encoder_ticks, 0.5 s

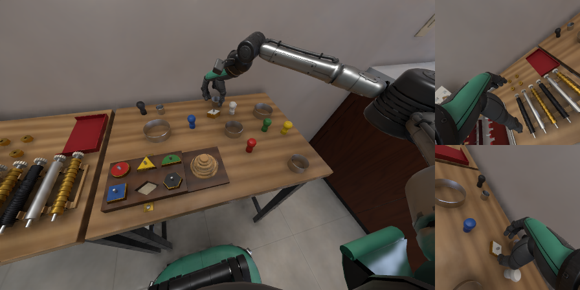R joints 100 48 -86 90 82 -55 11, 630 -151 81, 0 1 -100, 84 54 1, 46, tips 15 16 124, 24 77 126, 6 77 125, -10 40 66, -22 39 60. L joints 115 105 -74 113 93 -81 9, 417 473 228, 0 0 -100, -100 0 0, 96, tips 15 12 123, 21 -106 124, 4 -106 125, -13 -107 122, -28 -104 102. Torso joints 179. Base. Camera 171 -23 397, 60 -21 -77, -26 -96 6
3185,2595,1066,3072,2983,1418,2172,46,15,16,124,24,77,126,6,77,125,-10,40,66,-22,39,60,3357,3238,1206,3336,3102,1128,2155,96,15,12,123,21,-106,124,4,-106,125,-13,-107,122,-28,-104,102,179,0,0,2048

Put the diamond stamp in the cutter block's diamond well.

3127,2591,1049,3071,2930,1475,2187,33,15,24,124,24,68,126,6,68,125,-10,40,66,-21,39,60,3357,3239,1206,3336,3102,1128,2155,96,15,12,123,21,-106,124,4,-106,125,-13,-107,122,-28,-104,102,179,0,0,2048
